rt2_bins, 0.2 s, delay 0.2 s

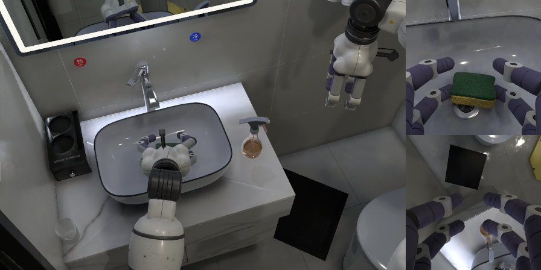R 831 -348 1011, 0 0 -100, -85 53 0, 37, tips 30 -31 234, 29 31 234, -29 31 234, -29 -31 234. L 981 184 799, 77 -20 -60, -25 -97 0, 70, tips 29 48 235, 29 -48 234, -29 -48 235, -29 48 234. Camera 144 326 2032, 55 -18 -81, -34 -94 -3

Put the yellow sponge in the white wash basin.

0 128 128 128 128 128 128 208 128 128 128 128 128 128 128 128 128 128 128 128 128 128 128 128 128 128 166 128 128 128 128 128 128 128 128 128 128 128 128
